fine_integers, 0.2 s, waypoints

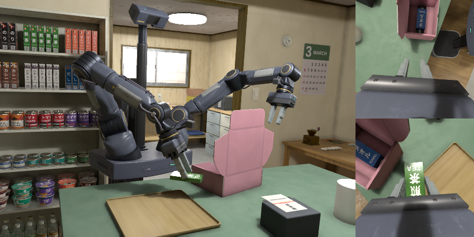R 542 -169 91, 38 28 -88, 59 -81 0, 52. L 559 297 241, 0 -41 -91, -100 0 0, 30. Base. Camera 1290 -824 417, -77 62 -14, 63 78 4
54191,-16907,9071,-27681,-9065,-6946,5223,55926,29725,24064,19921,-19923,4270,3033,0,0,0

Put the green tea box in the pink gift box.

53603,-11672,11188,-25461,-12941,-6373,4999,55926,29717,24045,19931,-19880,4238,3033,-22,33,6
